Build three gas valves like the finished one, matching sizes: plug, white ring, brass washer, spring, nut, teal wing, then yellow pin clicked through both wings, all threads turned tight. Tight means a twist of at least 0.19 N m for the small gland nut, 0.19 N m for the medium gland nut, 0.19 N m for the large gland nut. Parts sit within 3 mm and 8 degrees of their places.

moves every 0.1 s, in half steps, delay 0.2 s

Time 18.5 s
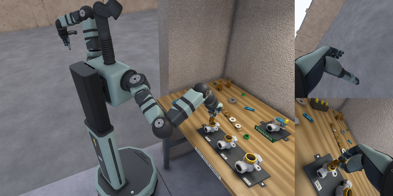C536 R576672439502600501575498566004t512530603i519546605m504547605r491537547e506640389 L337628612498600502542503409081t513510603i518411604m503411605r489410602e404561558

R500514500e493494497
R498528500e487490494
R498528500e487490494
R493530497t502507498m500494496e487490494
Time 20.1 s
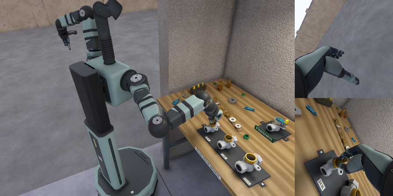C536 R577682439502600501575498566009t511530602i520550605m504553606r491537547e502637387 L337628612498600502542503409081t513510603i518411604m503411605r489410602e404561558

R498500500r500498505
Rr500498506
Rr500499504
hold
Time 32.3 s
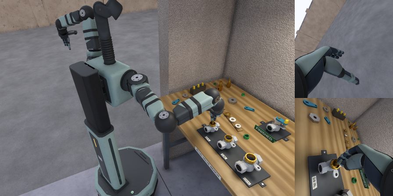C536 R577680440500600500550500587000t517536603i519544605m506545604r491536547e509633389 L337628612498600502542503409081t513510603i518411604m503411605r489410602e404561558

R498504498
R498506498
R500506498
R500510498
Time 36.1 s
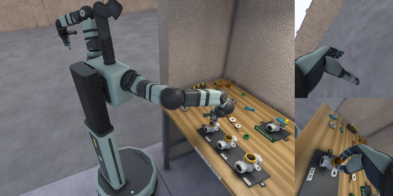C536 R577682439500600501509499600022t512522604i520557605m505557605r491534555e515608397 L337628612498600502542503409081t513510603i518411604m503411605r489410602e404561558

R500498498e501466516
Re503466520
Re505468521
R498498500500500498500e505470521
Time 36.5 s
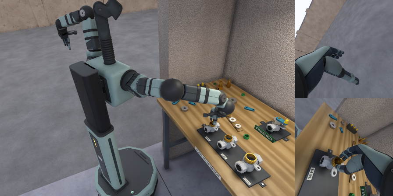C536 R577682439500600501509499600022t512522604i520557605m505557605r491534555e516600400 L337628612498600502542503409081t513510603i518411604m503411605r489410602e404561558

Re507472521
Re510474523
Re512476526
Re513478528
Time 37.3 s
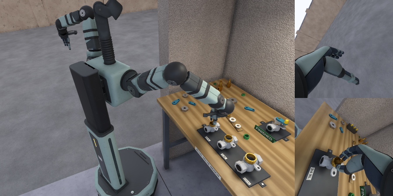C536 R577682439500600501509499600022t512522604i520557605m505557605r491534555e521590411 L337628613498600502542503409081t513510603i518411604m503411605r489410602e404561558

Rt500502500i500498500m500498500e517490528
R498500500t500504500i500496500m500495500
Rt500504500i500496500
Rt500504500i500495500m500495500
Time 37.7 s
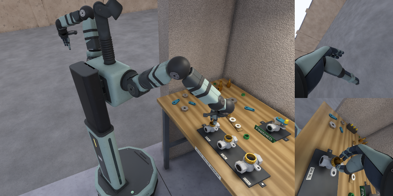C536 R577682439500600501509499600019t512524604i520555605m505555605r491534555e524588416 L337628613498600502542503409081t513510603i518411604m503411605r489410602e404561558

R498500498t500504500i499495500m500495500
Rt500504500i499495500m500495500
Rt500504500i500495500m500495500
Rt500504500i500500499m500495500
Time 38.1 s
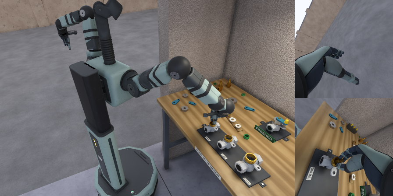C536 R577682439500600501509499600008t513529604i520550606m505549605r491534555e524588416 L337628613498600502542503409081t513510603i518411604m503411605r489410602e404561558

Rt500504500i500501500m500495500
R498500502t500501499i499498499m500499499
R497500505t501513495i498491498m500494496r500500499
R495500507t502520491i498488496m499491494r500500497
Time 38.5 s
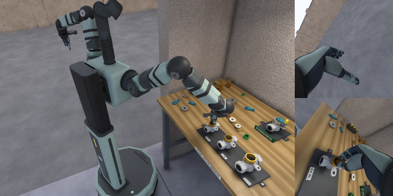C536 R577682439500600501509499600005t513530605i520550605m505545606r491534555e524588416 L337628613498600502542503409081t513510603i518411604m503411605r489410602e404561558

R495498507500498500500t502519493i499491497m499493496
R495498505500484500500t503521491i498490496m499492496
R497498505500470500500t503523489i497488495r500500498
R499498504500462500500t504526486i497487494m500495497r500500498
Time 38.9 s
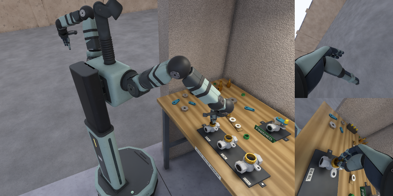C536 R576682439500600500502500600000t513533604i520546605m504540602r491534553e525588417 L337628612498600502542503409081t513510603i518411604m503411605r489410602e404561558

R499498504500460500500t504528484i497485493m500495497r500500498
R501498506500460500500t504530482i497484492m500492494r500500498
R501498508500462500500t503529483m500492495r500500498
R501498508502462498500i498482491r500501498
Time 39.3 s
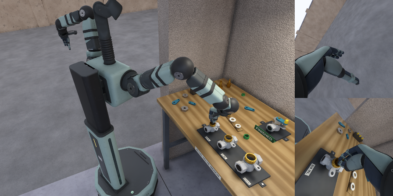C536 R576682439499600500478500598000t514535603i518546605m504538601r492534550e529591420 L337628612498600502542503409081t513510603i518411604m503411605r489410602e404561558

R499498508502464498500i496484492m500500501r500501498
R499498508500476498500t501528483i495486493m500499501
R499498508r500501498
R501498508
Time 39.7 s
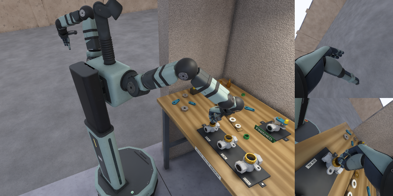C536 R576682438500600500457500590000t515538602i520542604m504530596r491535548e533593423 L338628612498600502541503409081t513510603i518411604m503411605r489410602e404561558

R501498508t503527484m500500501r500501499
Ri495486493
R500498510t503525485
Rt501514492i497492496m501507504r500499502
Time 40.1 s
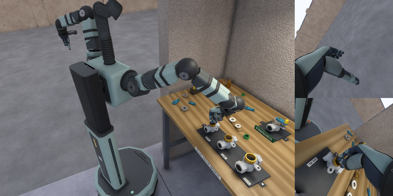C536 R577683438500600500456500590000t515541602i520543605m504529597r491536547e533593423 L337628612498600502542503409081t513510603i518411604m503411605r489410602e404561558

Rt499495500i499504500m501518507r500498505
Rt498483503i501512501m501522508
Rt498481503i501512501m503529509r500499505
Rt498485502i501512501m501532509r500500505
Ri500512501m501533509r500500504
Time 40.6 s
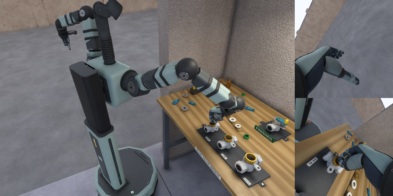C536 R577682438500600499456501590000t514533603i521547604m504533597r492534551e533593423 L337628612498600502542503409081t513510603i518411604m503411605r489410602e404561558

Ri498505500m500525504
R498498500500500500500i498500500m500502500
Ri499498500m500492499
Rm500489499
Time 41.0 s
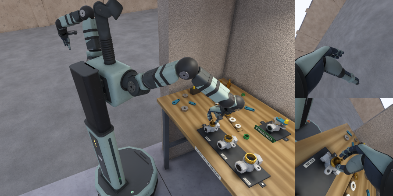C536 R577682440500600500456500590029t512522604i521559605m505568606r492534555e533593423 L337628613498600502542502409081t513510603i518411604m503411605r489410602e404561558

Ri500499500
Rm500497500
hold
hold
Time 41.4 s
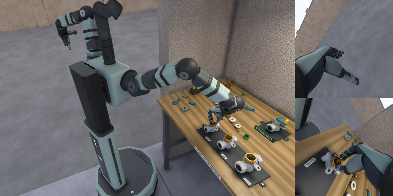C536 R577683439500600500456500590023t512522604i520557605m505558605r492534556e533593423 L337628612498600502542503409081t513510603i518411604m503411605r489410602e404561558

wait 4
Rt500499500m500499500
R494500499t500502500i500497500m500497500
R491502497t500501500i500499500m500498500
R493504497t501508498i499496499m500496498r500500499
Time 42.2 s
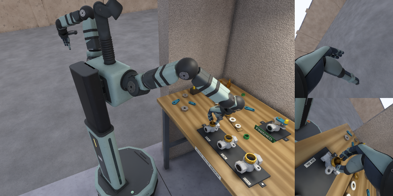C536 R576683439500600500456500590022t512521604i520556605m505556605r492534556e533593423 L337628613498600502542503409081t513510603i518411604m503411605r489410602e404561558

R496504499t500501500i500498500m500499500r500499500
Rt500501500m500498500
R498500500t501506499i500496499m500496499r500500499
Rt500500501i500498500m500498500r500501500
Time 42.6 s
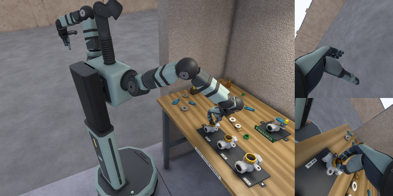C536 R576684439500600500456500590015t513525603i520553605m505553605r492534555e533593423 L337628613498600502542503409081t513510603i518411604m503411605r489410602e404561558

Rt500502501i500496500m500496500
Rt499501501m500497501r500500501
Rt500503500i500496500m500496500
Rt500505500i500496500m500501500
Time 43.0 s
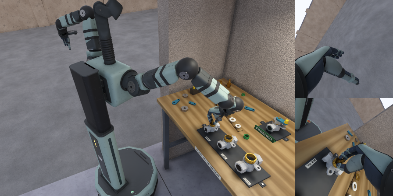C536 R576684439500600500456500590010t513527604i520550605m505550605r492534555e533593423 L337628613498600502542503409081t513510603i518411604m503411605r489410602e404561558

Ri500495500
Rt500501500i500499500m500499500
Rt501507497i499496498m500495498r500500499
Rt501513495i498494497m500492497r500500497
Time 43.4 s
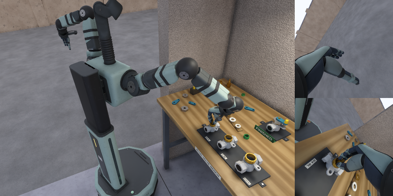C536 R576684439500600500456500590007t513530605i520548606m505550605r492534556e533593423 L337628613498600502542503409081t513510603i518411604m503411605r489410602e404561558

Ri498493497
hold
R498498498m499493497r500500498
Rt501513495i499493497r500500498
Rr500500498
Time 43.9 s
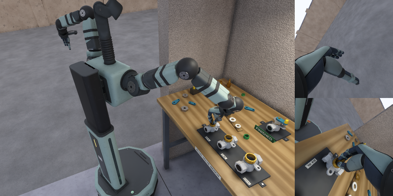C536 R576684439500600500456500590003t513532604i520547605m505548605r492534551e533593423 L337628613498600502542503409081t513510603i518411604m503411605r489410602e404561558

Rt502513495r500500498
R498492500500494500500m500492497r500500498
R498488500500488500500t502513495i498493498r500500498
R498484500500484500500t502515494m500491496r500501498
R498482500500482498500t502516494i498492497m500490495
R498480500500476498500m499489494
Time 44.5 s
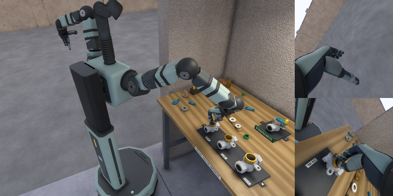C536 R576683439500600500449500586001t514533603i519545605m505549606r492534549e534593424 L338628612498600502542503409081t513510603i518411604m503411605r489410602e404561558

R498478500500470500500t499515494m499488494r500501499
R496482501500466500500i499494497m499488494
R496488501500464500500
R498488502500464500500
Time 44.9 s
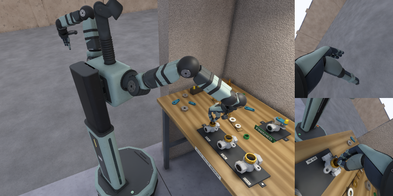C536 R576680439500600500433500574000t516535603i519544604m504547605r492536548e536593428 L338628612498600502542503409081t513510603i518411604m503411605r489410602e404561558

R498486500500466500500t496514494i498494498r500501499
R496486501500468500500
R496488501500472500500
R496490501500482500500
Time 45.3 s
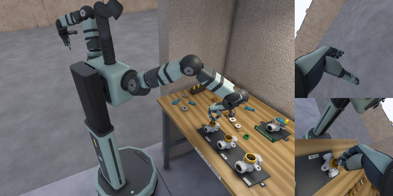C536 R576679439500600500418500557000t516535603i519544604m505547605r491536547e539594433 L338628612498600502542503409081t513510603i518411604m503411605r489410602e404561558

R496488501
Rt494514494i499493497
hold
hold
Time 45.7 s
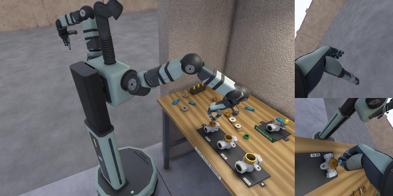C536 R576678439500600500412499548000t516535603i519544604m505547606r491537546e540594435 L338628612498600502542503409081t513510603i518411604m503411605r489410602e404561558

hold
hold
Rt494514494
R494494501
hold
